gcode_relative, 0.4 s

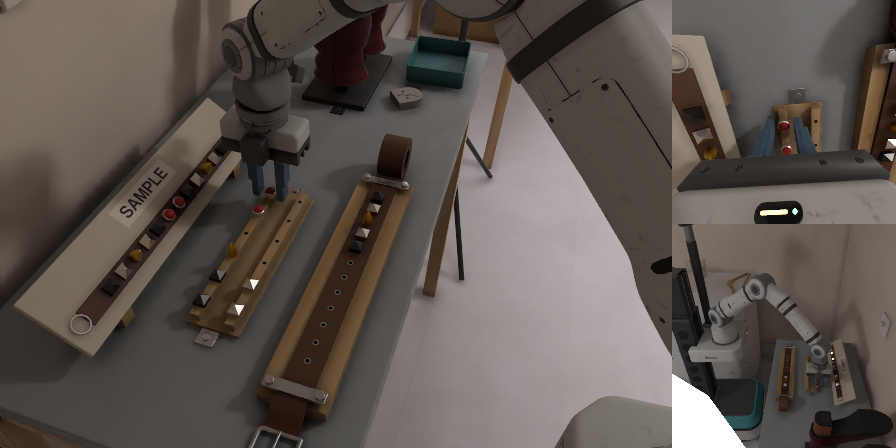R 573 -366 31, 1 -1 -100, -100 10 -1, 27. Camera 329 241 586, 17 -70 -70, -97 -24 1

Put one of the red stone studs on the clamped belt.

G91 G1 X0.2 Y-0.1 Z0.7 A0.0 B0.0 C0.0 S0.0
